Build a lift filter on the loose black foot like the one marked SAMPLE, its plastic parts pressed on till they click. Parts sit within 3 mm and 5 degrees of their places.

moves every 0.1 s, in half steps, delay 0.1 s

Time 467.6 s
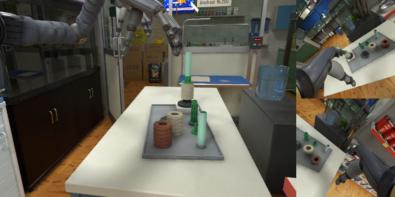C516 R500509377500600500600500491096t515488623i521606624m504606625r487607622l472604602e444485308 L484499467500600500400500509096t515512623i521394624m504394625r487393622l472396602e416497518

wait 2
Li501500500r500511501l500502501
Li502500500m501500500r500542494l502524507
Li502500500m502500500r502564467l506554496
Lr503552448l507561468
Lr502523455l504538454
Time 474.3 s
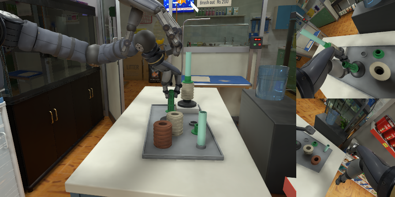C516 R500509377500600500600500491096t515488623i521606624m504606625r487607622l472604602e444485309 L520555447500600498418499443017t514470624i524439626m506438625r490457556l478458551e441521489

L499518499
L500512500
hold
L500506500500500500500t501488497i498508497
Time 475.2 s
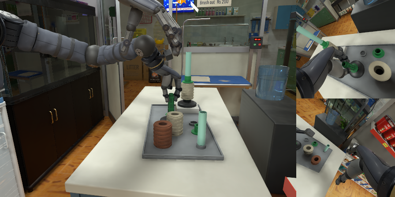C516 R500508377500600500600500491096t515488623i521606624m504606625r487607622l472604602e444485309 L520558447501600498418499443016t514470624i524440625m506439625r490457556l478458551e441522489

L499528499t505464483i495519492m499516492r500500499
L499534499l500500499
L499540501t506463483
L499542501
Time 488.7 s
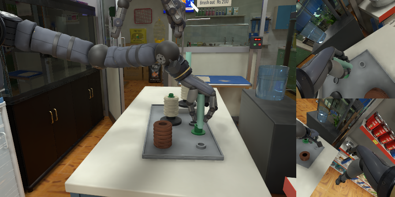C516 R498498357500600500600500491096t515488623i521606624m504606625r487607622l472604602e438482294 L540561412500600500400500509015t515471624i524441625m506441625r490459557l479459552e453519465

L510496568
L505510544
L503516523r500499499
L502514510
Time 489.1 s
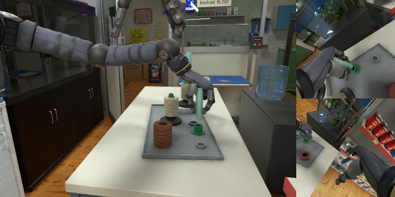C516 R498499357500600500600500491096t515488623i521606624m504606625r487607622l472604602e438482294 L541562422500600500400500509016t515471624i524441625m506441625r490458556l478459551e451520471

hold
hold
hold
L499508499501500504500
L500516497502500507500
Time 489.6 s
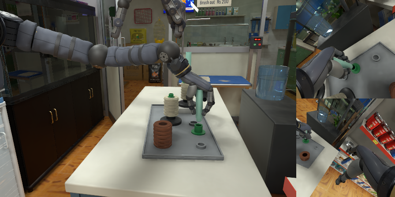C516 R498498357500600500600500491096t515488623i521606624m504606625r487607622l472604602e438482294 L541563423499600501400499509016t515471624i524441625m506441625r490457556l478459551e451520470

L501520499500500506500
L501520501
L500522500e499502499
L500520500
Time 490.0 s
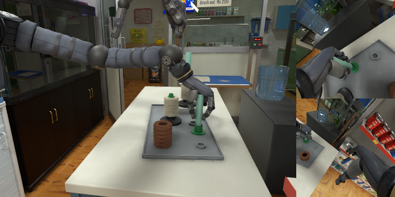C516 R498499357500600500600500491096t515488623i521606624m504606625r487607622l472604602e438481294 L541568422497600501400497509016t515471624i524441625m506441625r490457556l478459551e451521468

L499512501
hold
hold
hold
L500512500
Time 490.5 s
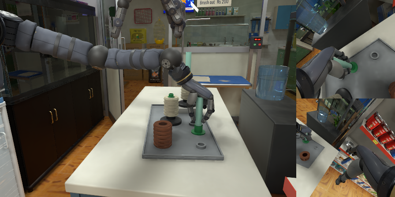C516 R498499357500600500600500491096t515488623i521606624m504606625r487607622l472604602e438481294 L541569422497600501400497509015t515471624i524441625m506441625r490457556l478459551e451521468

L500520500
L499530501
L499540501
L499548501
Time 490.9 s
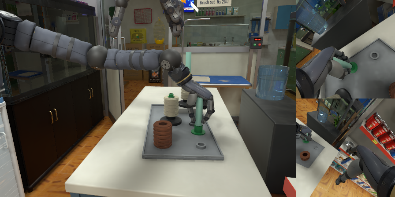C516 R497498357500600500600500491096t515488623i521606624m504606625r487607622l472604602e438481294 L541570422498600500400498509015t515471624i523442625m506441625r490457556l478459551e451522468

L499552501
L497552503
hold
hold
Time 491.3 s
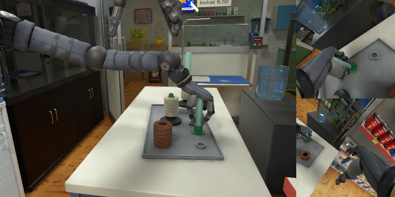C516 R497498357500600500600500491096t515488623i521606624m504606625r487607622l472604602e438481294 L542570422499600500400499509015t515472624i523443624m505442624r490457556l478459551e451522467

hold
L499514504
L499476504
L500440503
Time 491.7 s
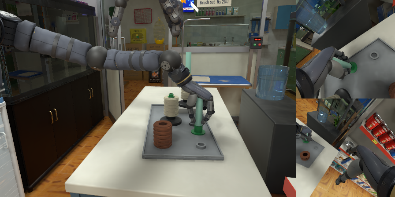C516 R498499357500600500600500491096t515488623i521606624m504606625r487607622l472604602e438482294 L541569422496600501400496509015t515472624i523442625m506441625r490457556l478459551e451522468

L497406503
L486396509e509452522
L479400519e502456532
L471416536
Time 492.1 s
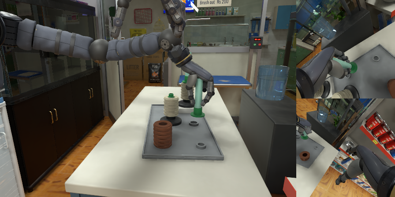C516 R498498357500600500600500491096t515488623i521606624m504606625r487607622l472604602e438481294 L539549424497600501400497509015t515472624i523442625m506441625r490457556l478459551e452513473

L458434552
L444448566500500500500
L437460570
L437476567
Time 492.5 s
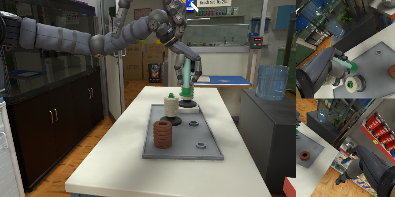C516 R498499357500600500600500491096t515488623i521606624m504606625r487607622l472604602e438481294 L529537437498600501400498509015t515472624i523442625m506441625r490457556l478459551e445511488

L446490559
L465506542
L482518522
L493514507
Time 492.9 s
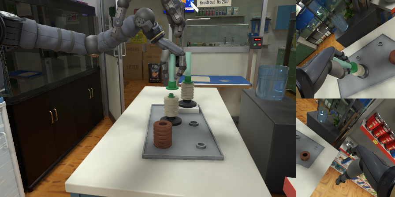C516 R498498358500600500600500491096t515488623i521606624m504606625r487607622l472604602e438481294 L520537447498600501400497509015t515472624i523442625m506441625r490457556l478459551e438512498

hold
hold
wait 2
L500506500
L500510500
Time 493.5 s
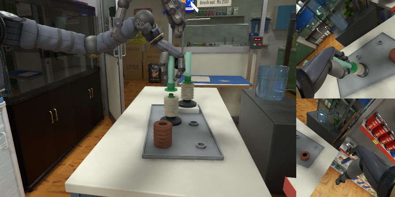C516 R498498357500600500600500491096t515488623i521606624m504606625r487607622l472604602e438481294 L520538447497600501400497509015t515472624i523442625m506441625r490457556l478459551e438512498

L500512500499500499500
L500510500
L500514500
L500518500
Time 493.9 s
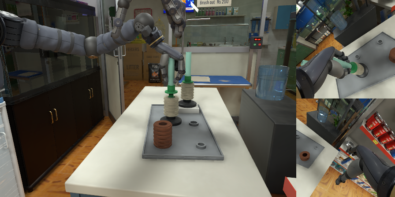C516 R498499357500600500600500491096t515488623i521606624m504606625r487607622l472604602e438481294 L520540447498600500400498509015t515472624i523442625m506441625r490457556l478459551e437513499

L500520500
L500516500
L499510501
hold
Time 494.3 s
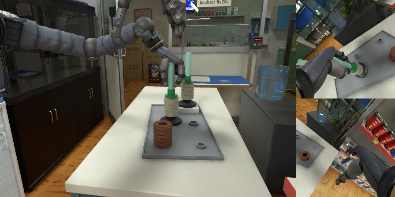C516 R498498357500600500600500491096t515488623i521606624m504606625r487607622l472604602e438481294 L520544447498600500400498509015t515472624i523442625m506441625r490457556l478459551e436514499

hold
hold
L500502500t500493498i499503499m500503498
L500496500t500499500i500499500m500500501
L500492500t500501500i500498500m500498500e501492501
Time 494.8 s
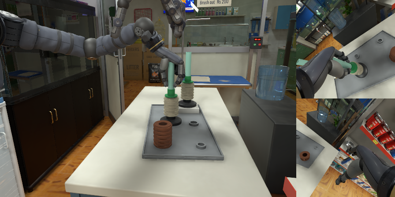C516 R498499357500600500600500491096t515488623i521606624m504606625r487607622l472604602e438481294 L520544447498600500400498509017t515473624i523442625m506441625r490457556l478459551e436514499

L500488500497500500500t500502500i500497500m500497500e500486506
L499484504490500499500t500503500i500496500m500496500e492494511
L500482508483500497500t500507500i500490500m500490500r500501502l500501501
L500488514473502496500t500508500i500488500m500488500r500503503l501503503
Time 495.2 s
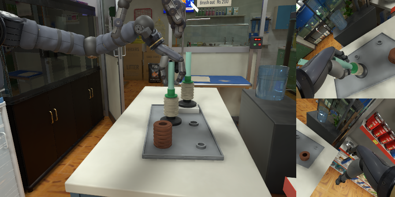C516 R498498357500600500600500491096t515488623i521606624m504606625r487607622l472604602e438481294 L520540447499600494400499509026t515476625i524436625m506436625r490458556l478459551e435513501

L499498518466502495500t500505500i500490500r500502506l500502505
L499508521463502495500m501495500r500501504l500501503
L499516518463502495500r500500503l500500502
L499528510463502495500t500499500r500500502l501500502
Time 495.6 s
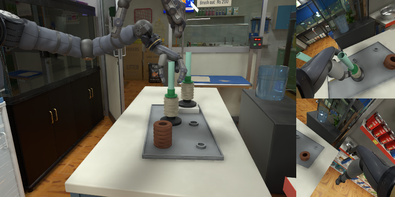C516 R498498357500600500600500491096t515488623i521606624m504606625r487607622l472604602e438481294 L520541450502595468401505510040t514482625i524426625m506426625r490460562l478461555e427517507

L497536503463502495500r500500502
L499536499466502495500r500500502
L499532496470502496500r500500502l500500502
L497526494477500498500r500500502
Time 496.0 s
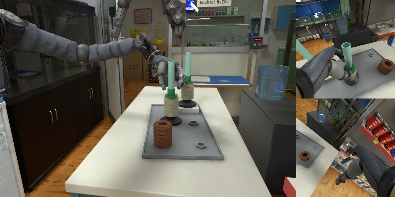C516 R498499357500600500600500491096t515488623i521606624m504606625r487607622l472604602e438481294 L520548449504584446401511510040t515481624i524426625m507426625r490460564l479461558e421523509

L497516494487500499500r500500502l500500502
L499508496496500499500
hold
hold
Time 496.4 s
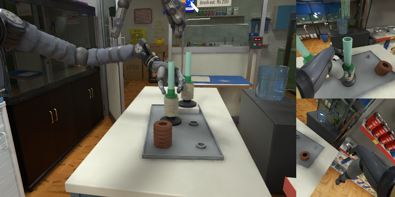C516 R498499357500600500600500491096t515488623i521606624m504606625r487607622l472604602e438481294 L520550448505581441401513509040t515481624i524426625m507426625r490460566l478461559e420525509

hold
L500498497t500494500i500504500m500505500
L500498494
Lm500505500
Lt501500500i500504500m500505500
L500502500t500501500m500505500
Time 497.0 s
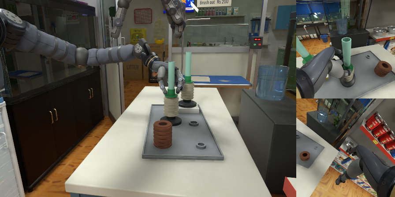C516 R498499357500600500600500491096t515488623i521606624m504606625r487607622l472604602e438481294 L520550448505581441401512509030t515475625i524430625m506431625r490460566l478461559e420525509

L500504500i500504500m500505500
L500512500t500501500i500504500m500505500
L500520500i500504500m500505500
L499530499i500504500m500505500
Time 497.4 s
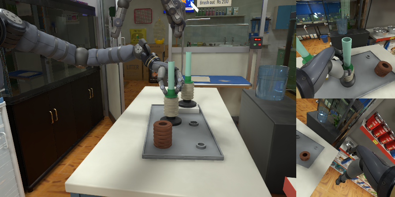C516 R498498357500600500600500491096t515488623i521606624m504606625r487607622l472604602e438481294 L520551448505580441401513509026t516476625i524434625m507436625r490460566l478461559e420525509

L499540499t498499500i500499500m499501500
L499546499t499488498i499504499m499505498r500500499l500500499
L497552497t499477494i499509497m499510496r500500497l501500497
L500552497t500471490i498514495m498514494
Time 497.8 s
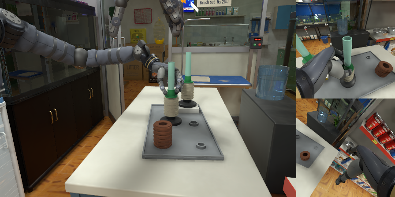C516 R497498357500600500600500491096t515488623i521606624m504606625r487607622l472604602e438481294 L520551448507580440402515509025t519476624i524435625m507436625r490460566l478461559e420526508

Lr500500497l501499497
Li498513496r500500497l501499497
hold
L499546499t499480494i499510497m499511497l500500499
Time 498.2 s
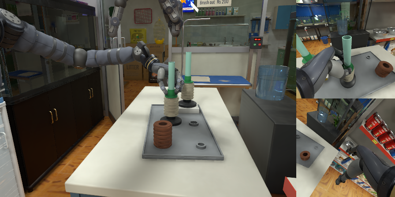C516 R497498357500600500600500491096t515488623i521606624m504606625r487607622l472604602e438482294 L520551448507579440402516509021t519473624i524436625m507437624r490460562l479460556e420526508

L499524499t499493498i499503499m500504499r500500501l500500501
L500502497t500501500i500499500m500499500
L500498497t500503500i500498500m500498500
L499494501t500503500i500497500m500496501
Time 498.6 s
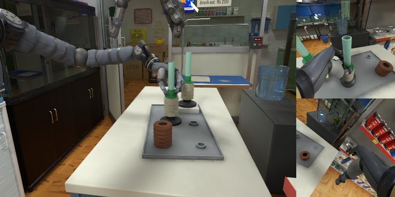C516 R498499357500600500600500491096t515488623i521606624m504606625r487607622l472604602e438482294 L520551448506580441401514509023t519474624i524435625m507437623r490460562l479460555e420526508

L499480518t500503500i500495500m500494501
L501460537t498511500i500487500m500485501r500500502l500500502e496474516
L495438551t497514500i500484500m500483501l500501502
L487424557t497511500i500487500r500500502l500501502
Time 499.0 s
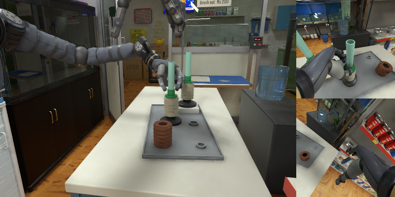C516 R498498357500600500600500491096t515488623i521606624m504606625r487607622l472604602e438482294 L520547451505581441401513509035t519479624i524429625m507430624r490460562l479460556e419523510

L477420547t497506500m499493501r500500502l500500502
L472426534l500500502
L476444522
L485462513
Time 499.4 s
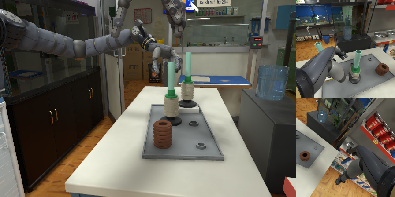C516 R498498357500600500600500491096t515488623i521606624m504606625r487607622l472604602e438482294 L515529462505581441401513509059t515490624i524416625m506416625r490460565l479461559e415514516

L493482504r500500501
hold
hold
hold
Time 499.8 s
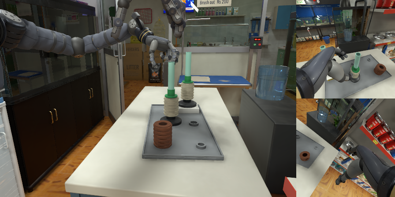C516 R498498357500600500600500491096t515488623i521606624m504606625r487607622l472604602e438482294 L514526463505581441401512509060t515491624i524416625m506416625r490460566l478461559e414513517

hold
hold
hold
hold
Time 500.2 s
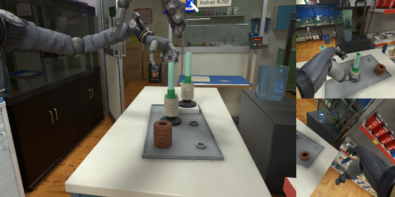C516 R498498357500600500600500491096t515488623i521606624m504606625r487607622l472604602e438482294 L514526463505581441401512509060t515491624i524416625m506416625r490460566l479461559e414513517

hold
hold
hold
hold
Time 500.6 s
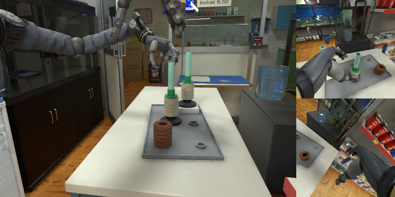C516 R498499357500600500600500491096t515488623i521606624m504606625r487607622l472604602e438482294 L514526463505581441401512509060t515491624i524416625m506416625r490460566l479461559e414513517

done
